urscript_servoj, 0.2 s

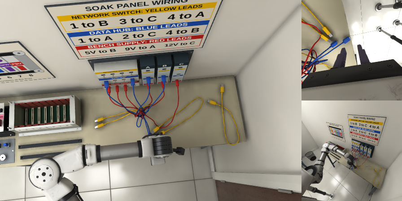R joints -29 102 88 127 80 91 0, 559 -193 87, 3 12 -99, -99 12 -1, 34. Torso joints 603. Base. Camera 491 -165 1189, 24 -6 -97, -25 -97 0
servoj([-0.5069, 1.7814, 1.5429, 2.2139, 1.3956, 1.5910, -0.0081])
rq_move(177)
set_torso([0.603])
set_base([0.000, 0.000, 0.0000])

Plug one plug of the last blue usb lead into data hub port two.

servoj([-0.5431, 1.7823, 1.5478, 2.2042, 1.3702, 1.5323, -0.3693])
